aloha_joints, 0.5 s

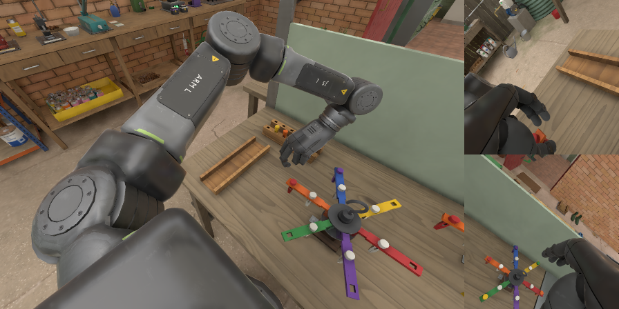R joints 118 53 -61 98 -94 112 -138, 416 -287 509, 0 0 -100, 100 0 0, 96, tips 15 -12 123, 21 106 124, 4 106 125, -13 107 122, -28 104 102. L joints 106 22 -120 78 -55 104 24, 433 182 157, -1 0 -100, 91 -41 -1, 27, tips 15 -25 125, 24 -67 125, 6 -68 126, -10 -41 61, -22 -39 56. Torso joints 320. Base. Head 45 48. Camera 59 54 589, 45 47 -75, 71 -71 -2
[1.851, 0.383, -2.095, 1.360, -0.965, 1.819, 0.411, 0.29, 0.015, -0.025, 0.125, 0.024, -0.067, 0.125, 0.006, -0.068, 0.126, -0.010, -0.041, 0.061, -0.022, -0.039, 0.056, 2.062, 0.932, -1.061, 1.710, -1.633, 1.947, -2.403, 1.00, 0.015, -0.012, 0.123, 0.021, 0.106, 0.124, 0.004, 0.106, 0.125, -0.013, 0.107, 0.122, -0.028, 0.104, 0.102, 0.320, 0.000, 0.000, 0.000, 0.786, 0.839]

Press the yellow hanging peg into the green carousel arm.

[1.897, 0.404, -2.167, 1.430, -1.423, 1.771, -0.348, 0.28, 0.015, -0.026, 0.125, 0.024, -0.067, 0.125, 0.006, -0.068, 0.126, -0.010, -0.040, 0.065, -0.021, -0.039, 0.060, 2.062, 0.932, -1.061, 1.712, -1.632, 1.948, -2.401, 1.00, 0.015, -0.012, 0.123, 0.021, 0.106, 0.124, 0.004, 0.106, 0.125, -0.013, 0.107, 0.122, -0.028, 0.104, 0.102, 0.321, 0.000, 0.000, 0.000, 0.784, 0.838]
